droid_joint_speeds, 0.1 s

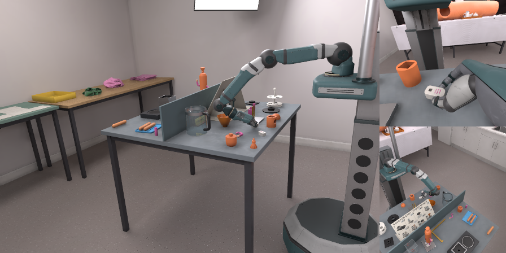R joints -24 84 54 98 -121, 454 134 29, -24 -67 -70, -94 34 0, 9, tips 15 29 124, 15 62 125, 6 44 67. Torso joints 725. Base. Camera -83 1584 536, 53 -79 -31, -84 -54 -7

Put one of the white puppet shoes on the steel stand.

[-0.24, -0.60, 0.79, -0.49, 0.47, 1.00, 0.000, 0.000, 0.000, 0.000, 0.000, 0.000, 0.000, 0.001, -0.014, -0.001, 0.000, 0.000, 0.00]
